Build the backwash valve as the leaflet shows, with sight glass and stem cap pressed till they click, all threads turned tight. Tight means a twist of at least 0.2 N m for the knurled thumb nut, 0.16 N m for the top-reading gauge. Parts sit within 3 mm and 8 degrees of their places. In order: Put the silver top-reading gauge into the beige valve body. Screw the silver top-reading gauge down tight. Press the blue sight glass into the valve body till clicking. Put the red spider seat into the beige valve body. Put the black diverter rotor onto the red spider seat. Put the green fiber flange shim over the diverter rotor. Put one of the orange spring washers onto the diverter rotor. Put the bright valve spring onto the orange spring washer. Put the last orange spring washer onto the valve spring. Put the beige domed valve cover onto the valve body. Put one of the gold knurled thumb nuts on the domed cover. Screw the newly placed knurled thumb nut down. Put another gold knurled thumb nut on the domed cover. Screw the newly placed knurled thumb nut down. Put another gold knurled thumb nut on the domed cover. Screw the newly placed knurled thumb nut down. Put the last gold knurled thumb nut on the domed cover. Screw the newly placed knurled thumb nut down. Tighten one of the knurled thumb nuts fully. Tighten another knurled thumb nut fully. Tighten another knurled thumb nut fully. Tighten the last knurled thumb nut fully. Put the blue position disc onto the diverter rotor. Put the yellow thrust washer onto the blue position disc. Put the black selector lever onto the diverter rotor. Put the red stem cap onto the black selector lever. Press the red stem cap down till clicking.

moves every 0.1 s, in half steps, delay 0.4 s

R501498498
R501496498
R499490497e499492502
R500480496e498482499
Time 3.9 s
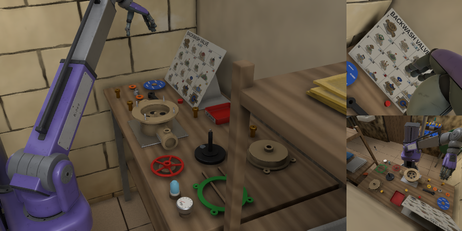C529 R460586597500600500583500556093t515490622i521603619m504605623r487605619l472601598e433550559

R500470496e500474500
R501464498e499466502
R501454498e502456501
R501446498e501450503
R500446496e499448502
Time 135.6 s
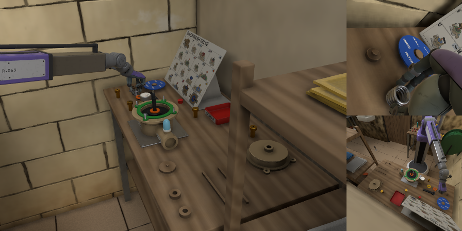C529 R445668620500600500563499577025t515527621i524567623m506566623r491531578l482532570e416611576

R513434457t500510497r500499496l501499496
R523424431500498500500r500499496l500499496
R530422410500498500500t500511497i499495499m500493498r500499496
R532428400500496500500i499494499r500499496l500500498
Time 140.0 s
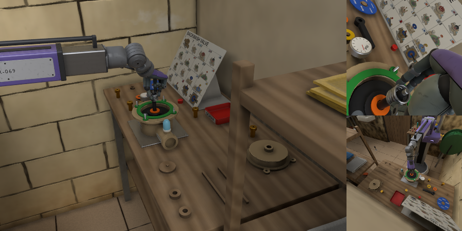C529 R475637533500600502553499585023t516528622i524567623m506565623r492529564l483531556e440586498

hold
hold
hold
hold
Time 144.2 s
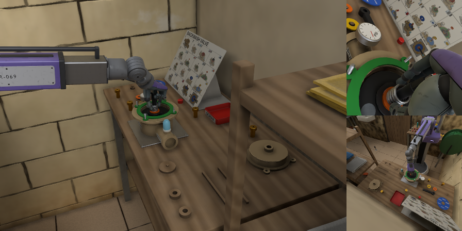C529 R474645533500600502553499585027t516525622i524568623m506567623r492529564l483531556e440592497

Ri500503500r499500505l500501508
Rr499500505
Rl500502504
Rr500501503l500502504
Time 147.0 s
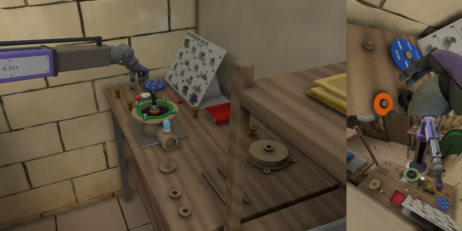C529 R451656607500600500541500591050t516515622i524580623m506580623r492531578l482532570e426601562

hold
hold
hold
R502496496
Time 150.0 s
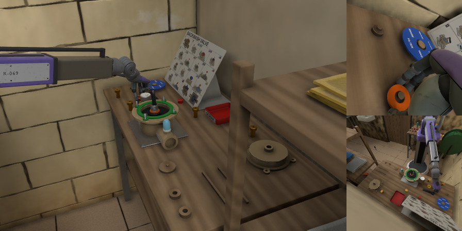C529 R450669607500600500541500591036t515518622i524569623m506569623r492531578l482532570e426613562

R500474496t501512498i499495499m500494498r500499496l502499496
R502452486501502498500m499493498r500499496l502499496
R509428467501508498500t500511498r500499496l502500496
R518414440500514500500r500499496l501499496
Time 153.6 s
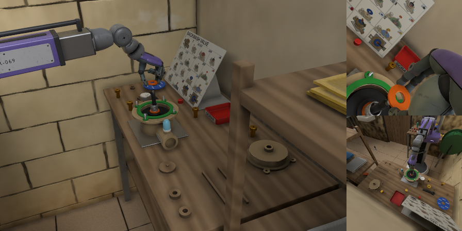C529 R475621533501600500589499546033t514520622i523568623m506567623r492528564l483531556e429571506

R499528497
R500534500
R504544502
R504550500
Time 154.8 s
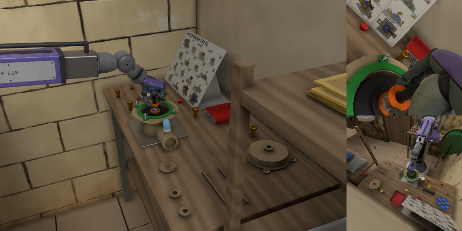C529 R476642534502600501589498546033t514520622i523568623m506567623r492528564l483531556e429589506

Rt501500500i500501500m500501500r500499501l499500500
hold
Rt501500500i500501500m500501500
Rt500499500i500501500m500501500l501500500
Ri500502500m500502500l501500501
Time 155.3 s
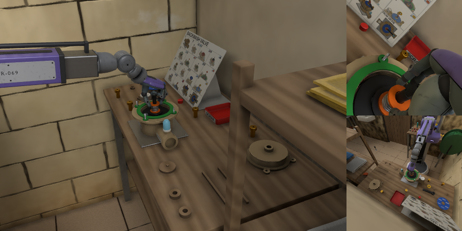C529 R476642534502600501589498546034t514519622i524568623m506568623r493528564l483531556e430589506

Rt500496500i500506500m500506500r500501501l501500502
Rt500493500i500510500m500511500r499501505l500499505
R498498499t501495500r499501506l500499507
Rt501498500r499502509l499500506
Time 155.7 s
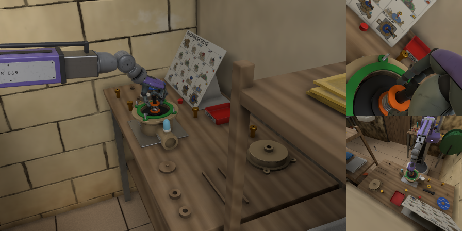C529 R476642534502600501589498546037t514517622i524570623m506570623r492528565l483531556e430589506

Rt500502500
Rt500503500m501500500r500502505l500500502
R501490498r500501503l500502506
R501476498l500502506
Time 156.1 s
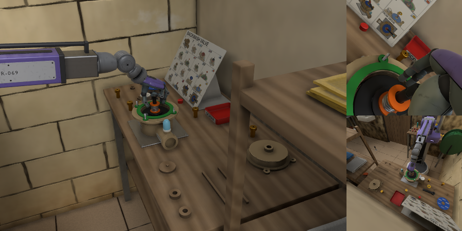C529 R476642534502600501589498546053t515512622i524579623m506580623r492529572l483530563e429589506

R514460493r500501502l500501505
R538444484500502500500
R569450474500504500500
R595476464499506502500
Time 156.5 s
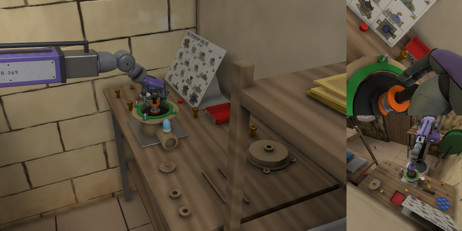C529 R476640534502600501589498546050t515515622i524580623m507580623r492531577l482532568e430587506

R611506458499506502500
R617524456500508500500
R614536457500508500500
R609540458500508500500
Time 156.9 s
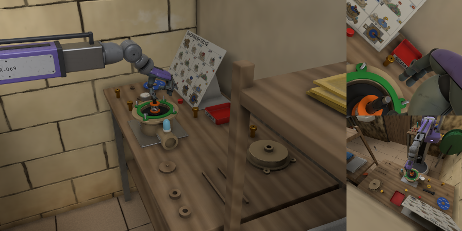C529 R488632529501600500590499544050t515515622i524580623m507580623r492532578l482532570e441580504

R606542460501506498500
R598544463501506498500
R574540472
R546532481498504499500
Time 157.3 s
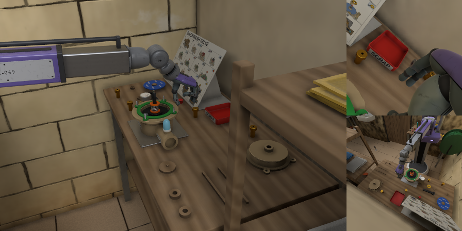C529 R512639521499600500592500540050t515515622i524580623m507580623r492532578l482532570e464586499

R522520490
R507510494
hold
hold
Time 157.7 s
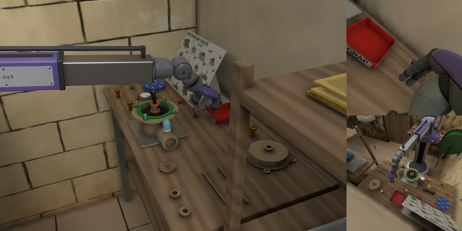C529 R528647515499600500593500537050t515515622i524580623m507580623r492532578l482532570e479593495

hold
hold
hold
hold
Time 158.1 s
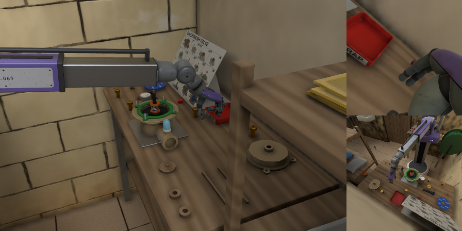C529 R529648515500600500593500536050t515515622i524580623m507580623r492532578l482532570e480594495

R497496501
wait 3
R499498497 B501497500
B504488500
B508475500
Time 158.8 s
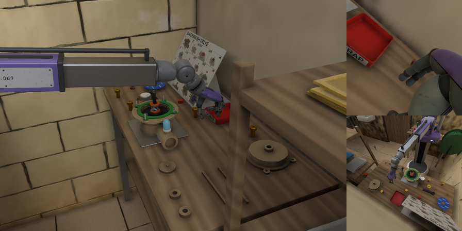C529 R529648515500600500593500536050t515515622i524580623m507580623r492532578l482532570e480594495

B512463501
B516452501
B519444501
B520439500
B521437500
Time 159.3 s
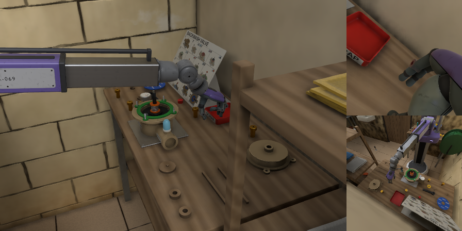C529 R534648511500600499593500536050t515515622i524580623m507580623r492532578l482532570e487594489

B521438500
B519442501
B516450501
B513459501
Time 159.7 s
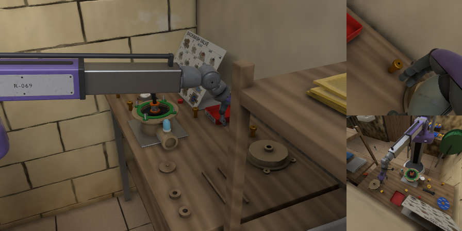C529 R553648496500600500593500536050t515515622i524580623m507580623r492532578l482532570e507594474

B510471500
B505485500
hold
hold
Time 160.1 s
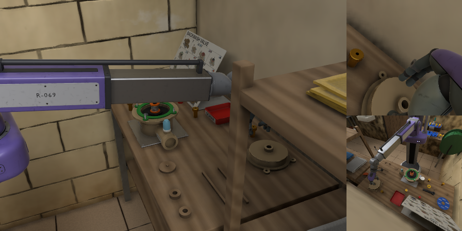C529 R572648481500600500593500536050t515515622i524580623m507580623r492532578l482532570e525594461

hold
hold
R500510496t500501500i500498500m500498500
R499524493t501500500i500499500m500499500
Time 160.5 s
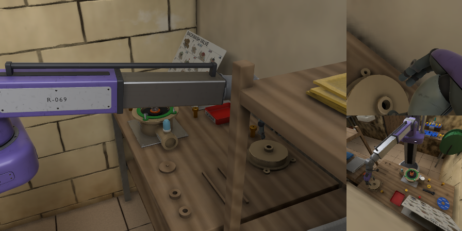C529 R577648478500600500593500537050t515515622i524580623m507580623r492532578l482532570e528594459

R500546491t501507499i500496500m500496499r500499498
R502558492t500501500i500499500m500498500r500500499
R501554494t500503500i500498500m500498500
R499536497t500508499i499495500m500495500r500499498l500500499
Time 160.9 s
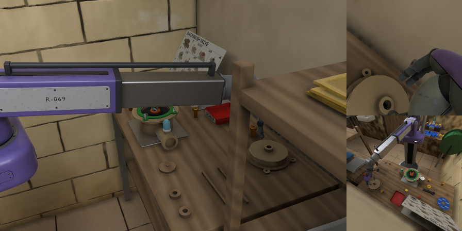C529 R577650478500600500593500537049t515515622i524579623m507579623r492532578l482532570e528597458

R498518499t500498500i500499500m500499500r500499500l500501501
Rt499500500i500499500m500499500
R498498499t499497501i501502500m500502500r500500501
Ri500501500m500503501
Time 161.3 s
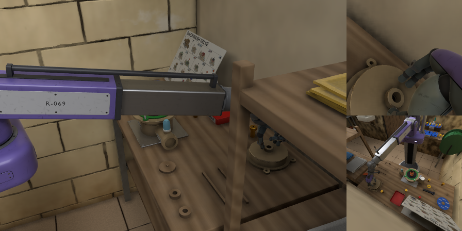C529 R577660477500600500593500536043t515518622i524577623m507577623r492532578l482532570e529606457

Rt500498501
Rt500502500i500496500m500496500
Rt500505500i500495500m500495500
Ri500495500m500494500
Ri500495500m500495500
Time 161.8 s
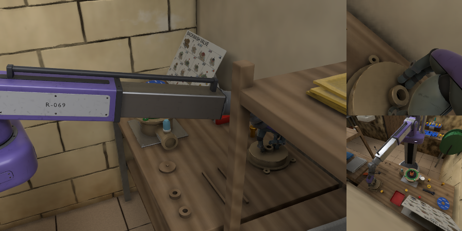C529 R577662477500600500593500536041t515520622i524576623m507576623r492531579l482533571e529606457

Rt500504500i500495500m500495500
Rt500504500i500495500m500494500
Rt500505500i500495500m500495500
Rt500501500i500499500m500499500
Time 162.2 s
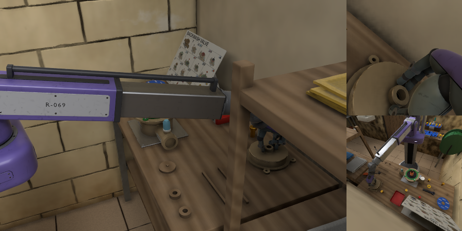C529 R577662477500600500593500536032t515524622i524570623m507570623r492531579l482533571e529606457

Rt501515495i499492498m499493497r500500497l501499499
Rt503528489i498486496m499486494r500499496l501499496
Rt504537483i497480494m499482491r500499496l502499496
Rr500499496l502499496
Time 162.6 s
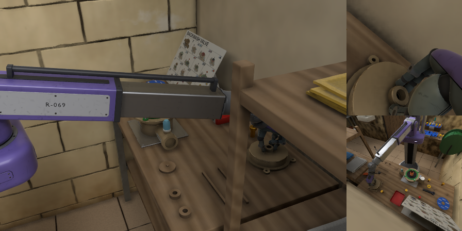C529 R577662477500600500593500536027t515524623i524567623m507567624r492531579l482533571e529606457

R498492499i497480494m499482492r500499496l502499496
R497480501r500499496l501499496
R486460507r500499496l501499496
R466440515502502501500r500499496l501499496
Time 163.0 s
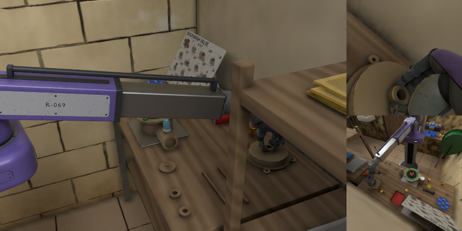C529 R577662477500600500593500536023t515527622i524566623m506565622r492530575l483531566e529606457

R441428528r500499496
R422422541500504500500r500499496l500500498
R406424551i497479493r500499496
R400426555500504500500
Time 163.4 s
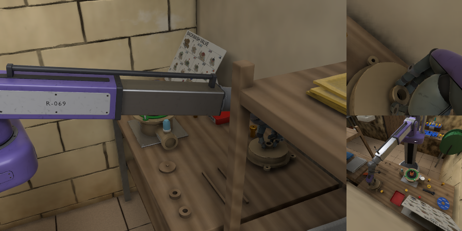C529 R574655478500600500593500536023t515528622i524566623m505565622r492529571l484530561e526601459

R394432557r500500497l500501499
R394436557500502500500
R392438558500504500500
R391440560i497480494r500500497l500501500
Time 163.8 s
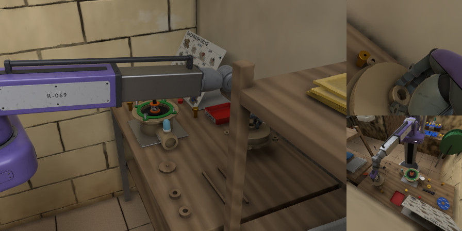C529 R556640488500600500594500534023t514527622i524565623m505565622r492528567l484530558e508587467

R391442560502504501500
R389442559
R392444558501502503500
R389446559499502502500
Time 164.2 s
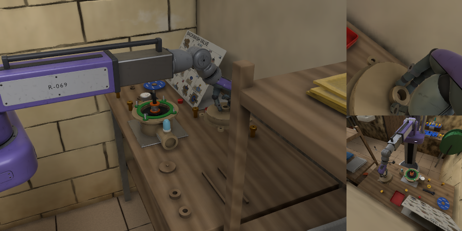C529 R535628500501600500595499531023t514527622i524565623m505564622r492528565l483531557e487577476

R388448561499504502500
R388452561500504500500
R388458561502504501500
R387466563
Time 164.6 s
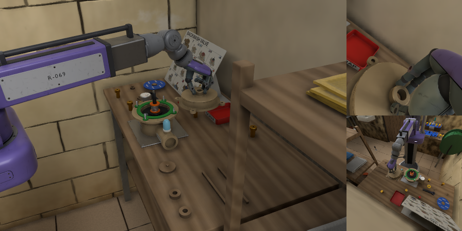C529 R513617512500600500596500529023t514527622i524565623m505565622r492528564l483531557e467568486

R394482557501502503500
R409500549499502502500
R436516534
R465526519
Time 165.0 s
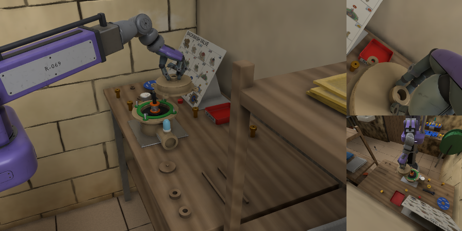C529 R490609525501600500596499527023t514527622i524565623m505565622r492528564l483531557e446562496

R489522506
hold
R501500498
hold
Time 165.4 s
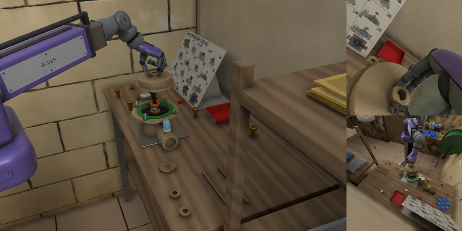C529 R476611533500600500597500526023t514527622i524565623m505565622r492528564l483531557e435564502

hold
Ri497479493r499501498l501500500
hold
R503498495500502500500
hold
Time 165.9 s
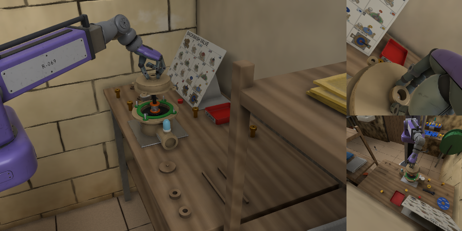C529 R475613533500600500597500526023t514527622i523565623m505565622r492528564l483531556e435565502

hold
R499496497
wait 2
R499510497502500501500
R496524498504502502500
